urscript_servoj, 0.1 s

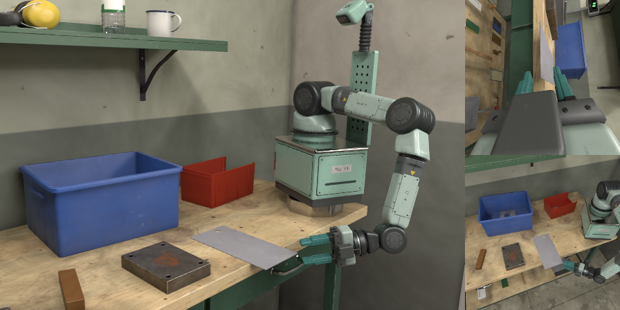R joints -102 88 -20 90 -53 65 77, 238 319 11, 92 -36 -18, 17 -7 98, 42. Camera 863 1242 505, -39 -89 -21, -92 40 2
servoj([-1.7764, 1.5408, -0.3406, 1.5708, -0.9232, 1.1264, 1.3465])
rq_move(141)

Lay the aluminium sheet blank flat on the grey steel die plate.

servoj([-1.7671, 1.6084, -0.3685, 1.5207, -0.9255, 1.1750, 1.3428])
rq_move(173)
